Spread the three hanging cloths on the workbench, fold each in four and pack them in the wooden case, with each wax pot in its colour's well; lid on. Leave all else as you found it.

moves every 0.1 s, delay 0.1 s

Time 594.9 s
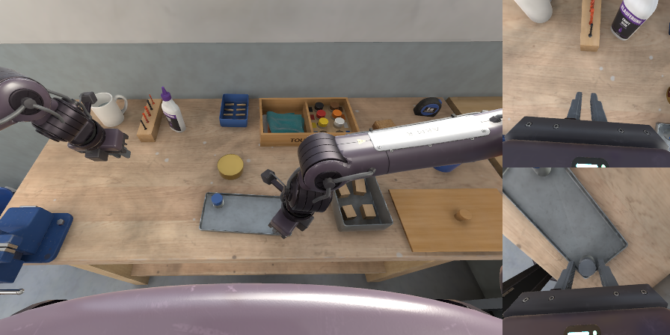C556 R522647306489599509564500577042e598552303 L411629350500594533600500500016e375554263 E500556

hold
R502499500
hold
R501499500
hold
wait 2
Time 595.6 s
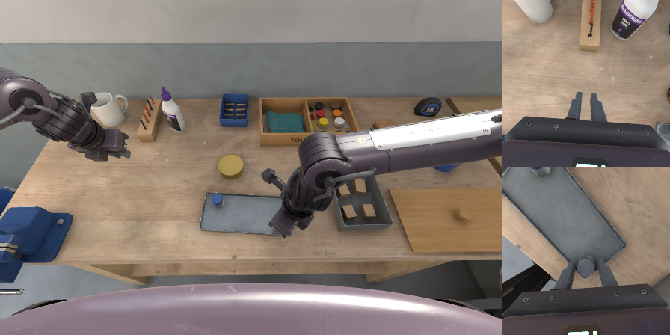C556 R522647306490599509564500577042e598552303 L411629350500594533600500500016e375554263 E500556

R501500499500500500484
hold
hold
hold
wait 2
R501494499e500494501
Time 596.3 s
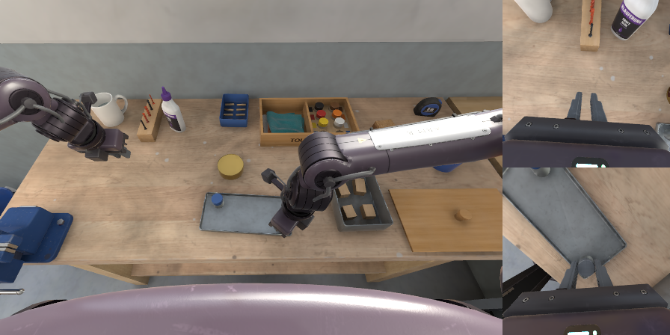C556 R522647306490599508564500577031e598552303 L411629350500594533600500500016e375554263 E500556

R501485499500500500495e500488501
R503476503500503500500
R506468510500506500500
R512468518500510500500
R517475528500513500500
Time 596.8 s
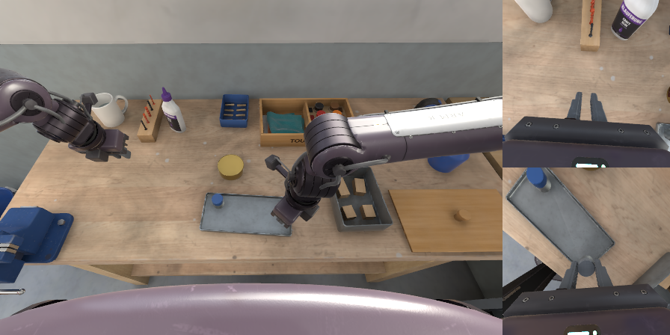C556 R525634311490599509570500571031e602544301 L411629350500594533600500500016e375554263 E500556

R520483535500514500500
R520488537500513500500
R521491538501513500500e505495495
R522493539501514500500e502495497
R522495538500513500500e501498499
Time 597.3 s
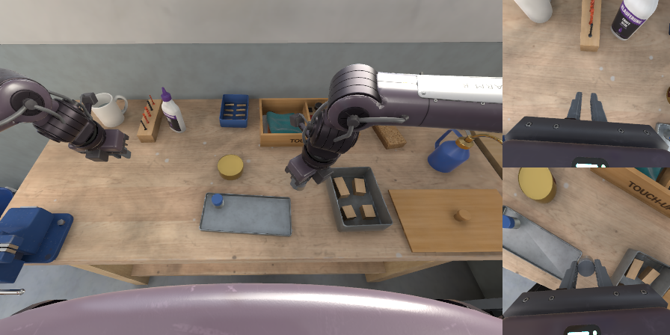C556 R535628332493599512587500550031e606541297 L411629350500594533600500500016e374554263 E500556

R522496538500513500500e498496501
R522496538501513500500e494490503
R522496539501512500500e490491506
R521497539501512500500e489497508
R522499538500513500500e490501508
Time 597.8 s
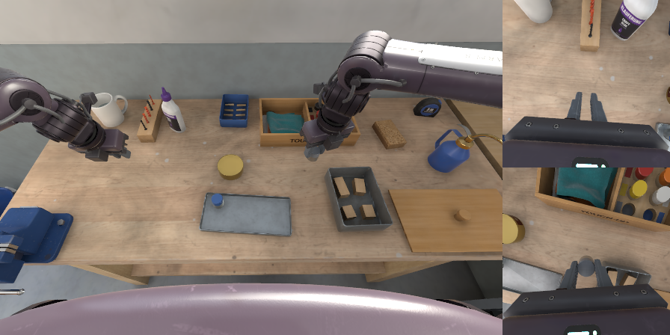C556 R547626354496599513596500528031e604538298 L411629350500594534600500500016e374554263 E500556

R522499538500512500500
R522500538501511499500
R521502538501510499500
R521503538501510500500
R519503533501508500500
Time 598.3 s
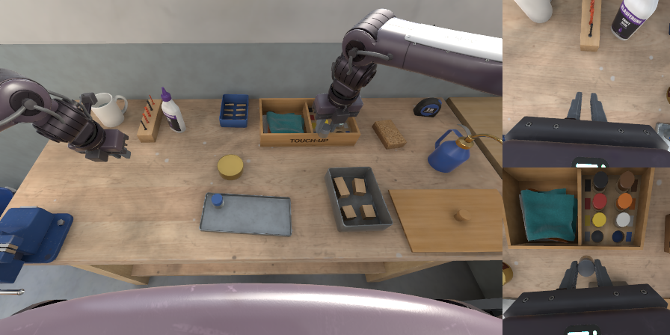C556 R559627376499599513600500507031e595540304 L411629349500594533600500500016e374554262 E500556

R515502525501506500500
R510504516500504500500
R506510508
R504516503
R502519500501500500500e492510504
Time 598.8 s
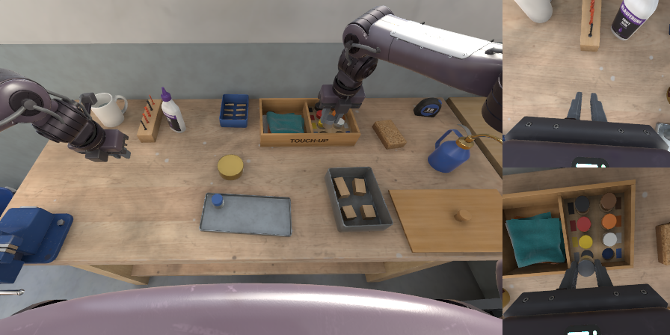C556 R564632385500599513600500501031e588544308 L411629349500594533600500500016e374554262 E500556

R501519499
R500516499
R501511498
hold
R501500498
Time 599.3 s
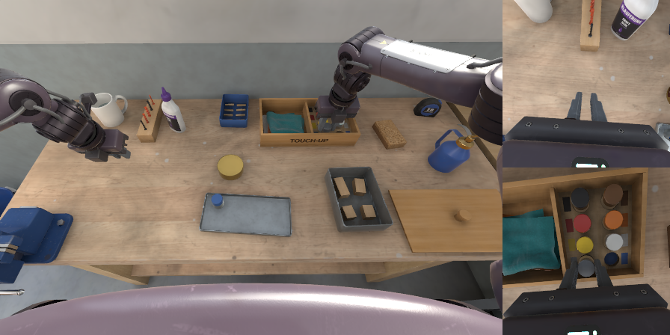C556 R564639385500599514600500501031e588547308 L411629349500594533600500500016e374554262 E500556

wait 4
R500499497
hold
R501499498
hold
hold
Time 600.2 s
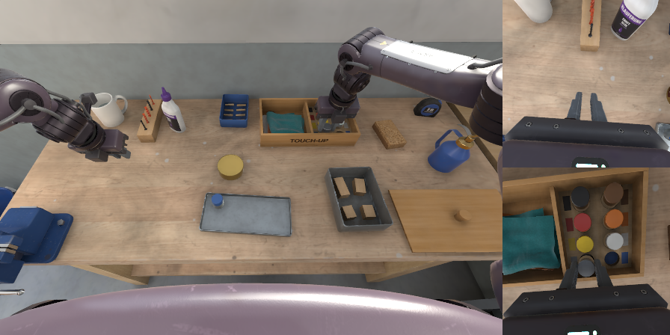C556 R563639385500599514600500501031e588547308 L411629349500594533600500500016e374554262 E500556

R501502498
R501505498
R501506498
R501506499
R501505499
R501504498
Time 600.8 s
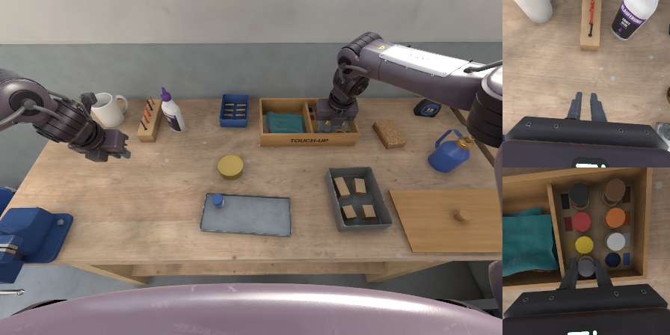C556 R564642385500599514600500501031e587549308 L411629349500594533600500500016e374554262 E500556

R500502498
R500502498
hold
hold
R501500498500500500512
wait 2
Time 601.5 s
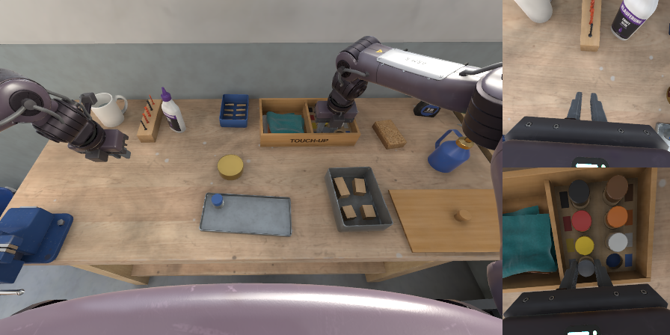C556 R563644385500599514600500501031e587550308 L411629349500594533600500500016e374554262 E500556

hold
hold
hold
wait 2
R501489498
R500478497
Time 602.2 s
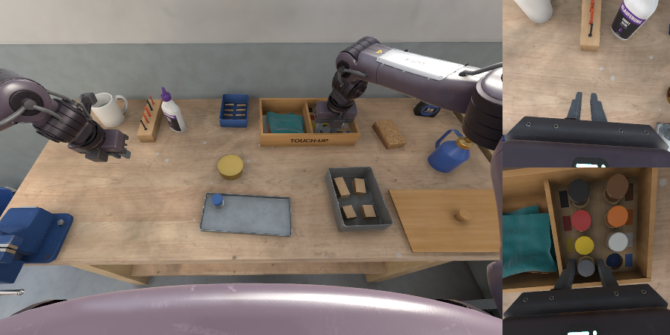C556 R564642384500599514600500501043e588549308 L411629349500594533600500500016e374554262 E500556

R493470493500497501500
R485468487500494500500
R475476480500493500500
R466488474500491500500
R463496472500490500500
